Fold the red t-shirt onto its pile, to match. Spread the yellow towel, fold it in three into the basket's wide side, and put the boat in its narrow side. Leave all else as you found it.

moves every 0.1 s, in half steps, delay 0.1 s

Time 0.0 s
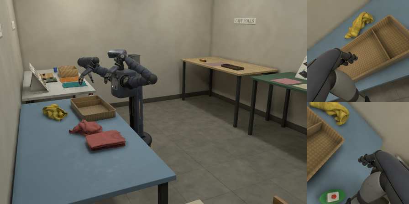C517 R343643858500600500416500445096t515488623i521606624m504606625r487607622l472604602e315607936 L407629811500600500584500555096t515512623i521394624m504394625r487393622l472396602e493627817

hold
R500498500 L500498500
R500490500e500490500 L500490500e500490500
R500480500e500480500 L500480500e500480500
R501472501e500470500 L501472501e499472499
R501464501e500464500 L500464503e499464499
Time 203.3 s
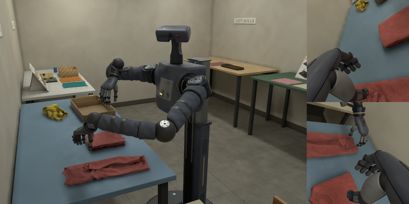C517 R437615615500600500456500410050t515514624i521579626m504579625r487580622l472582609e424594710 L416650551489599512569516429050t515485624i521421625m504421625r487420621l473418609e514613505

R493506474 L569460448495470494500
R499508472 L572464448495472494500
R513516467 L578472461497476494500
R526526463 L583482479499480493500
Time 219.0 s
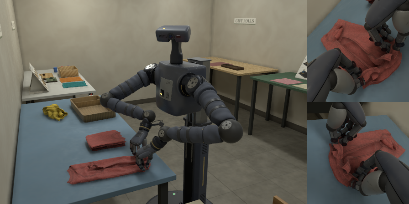C517 R479680575506599492436497423003t515537625i522554626m504557625r487549622l472553609e426621645 L484679549499599510600502492001t516463625i521447626m504447626r487453622l472451609e572611496

Rt501517494i499490496m500497498r501500500
Rt503532486i498483493m500493497
Rt505542477i497477488m501489495
hold
hold
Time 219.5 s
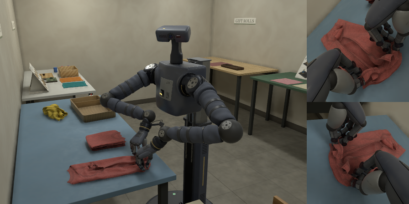C517 R479680575506599492436497423001t516540625i522554626m505557625r488549622l472550609e426622645 L484679549499599510600502492001t516463625i521447626m504447626r487453622l472451609e572611496

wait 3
R497492500 L496488498
R492476500 L492476497
R489468497 L489470497
R487464495 L487468498
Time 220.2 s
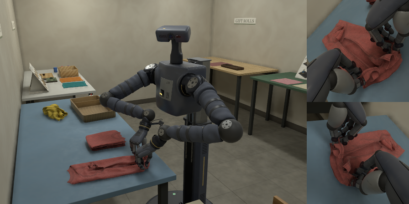C517 R478677575506599492436498423001t516540625i522554626m505557625r488548622l472550609e425619645 L483676549499599510600502492001t516463625i521447626m504447626r487453622l472451609e572609496

R480460493 L483462496
R474456492 L478456493
R472454490 L474454492
R471456489 L472456490
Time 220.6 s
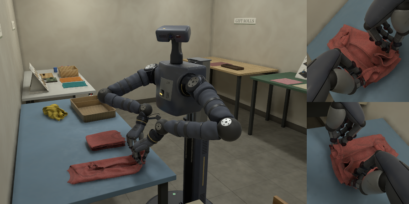C517 R473668573506599492436498423001t516540625i522554626m505557625r488548622l472550609e421612646 L479667548499599510600502492001t516463625i521447626m504447626r487453622l472451609e569607494

R464458487 L467460487
R457462485 L461460487
R454462485 L458462487
R453462486 L457462485
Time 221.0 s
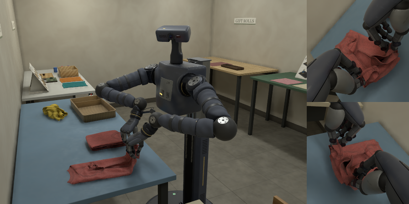C517 R465659570506600492436498423001t516540625i522554626m505557625r488548622l472550609e418604650 L471658545499599510600502492001t516463625i521447626m504447626r487453622l472451609e562607493

R454462485 L458462487
R454464482 L460464485
R448474482 L455472484
R444482480 L450480483
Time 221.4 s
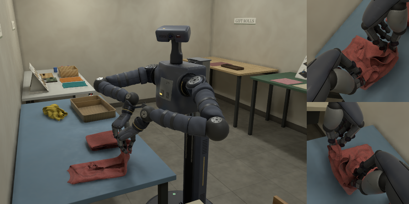C517 R455651567506599492436498423001t516540625i522554626m505557625r488548622l472550609e416598654 L462650542499599510600502492001t516463625i521447626m504447626r487453622l472451609e554606493

R443486482 L446484482
R441484480 L447486480e457498501
R441484480 L448486482e456494502
R443488482 L448486482
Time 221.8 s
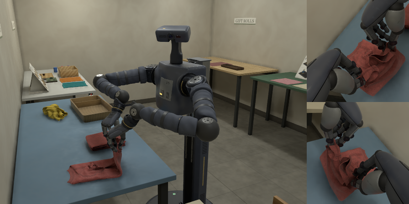C517 R442647562506599492436498423001t516540625i522554626m505557625r488548622l472550609e415594657 L450646538499599510600502492001t516463625i521447626m504447626r487453622l472451609e545606493

R443498482 L448498482
R443510482 L448510482
R443516479 L448516482
R443516479 L448514482
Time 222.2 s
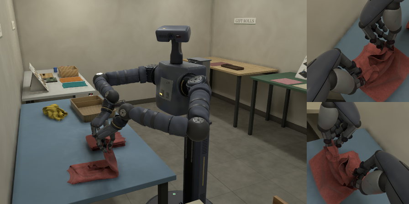C517 R429648558506599492436498423001t516540625i522554626m505557625r488548622l472550609e415594658 L439647534499599510600502492001t516463625i521447626m504447626r487453622l472451609e536608495

R444516480 L448514482499500501500
R447514483 L451514482
R468508491 L469508490
R490502498
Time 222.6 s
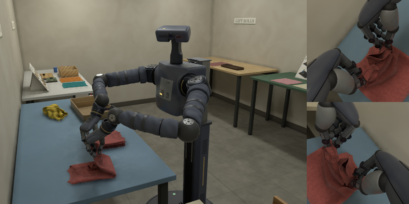C517 R417651554506599492436498423001t516540625i522554626m505557625r488548622l472550609e415595657 L428650530499599510600502492001t516463625i521447626m504447626r487453622l472451609e528609497

hold
hold
R500500500
hold
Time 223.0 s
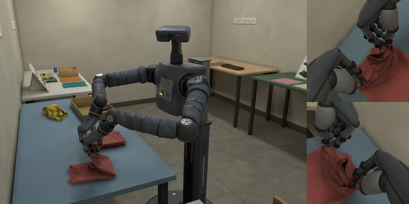C517 R417651554506599492436498423001t516540625i522554626m505557625r488548622l472550609e415595657 L428650530499600510600502492001t516463625i521447626m504447626r487453622l472451609e528609497

hold
hold
R485514498 L488514492
R469530496 L472530485
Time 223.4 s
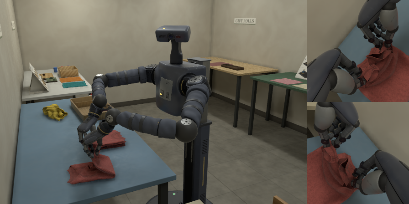C517 R417651554506599492436498423001t516540625i522554626m505557625r488548622l472550609e415596657 L427650530498600510600502492001t516463625i521447626m504447626r487453622l472451609e527610498

R462536494 L465538483
R461534492 L465538483
R464534493 L467536484
R466534493i497475488 L471534486
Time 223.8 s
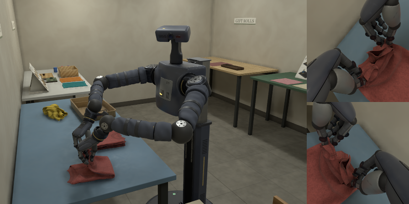C517 R408659552507599492436498423001t516540625i522554626m505557625r488548622l472550609e416599655 L420658526499599510600502492001t517463625i521447626m504447626r487453622l472451609e522613501

R471530494 L476532489
R479528498 L482530489
R485528498 L485526492
R485526498 L488526492e487502506
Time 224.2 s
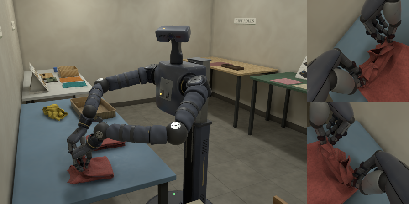C517 R403666551507599492436498423001t515540625i521555627m505556625r488548622l472550609e417603653 L415665524499599510600502492001t517463625i521447626m504447626r487453622l472451609e518616504

R485526498 L488526492
R485524498 L488524492
R489516499 L492516497
hold
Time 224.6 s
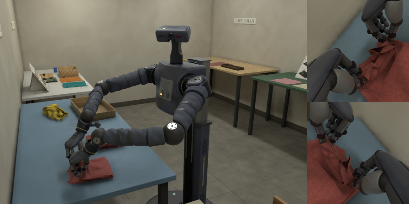C517 R399671550506599492436498423001t515540625i521555627m505556625r488548622l472550609e418605652 L412671522499599510600502492001t517463625i522447626m504447626r487453622l472451609e515617506

hold
hold
hold
hold
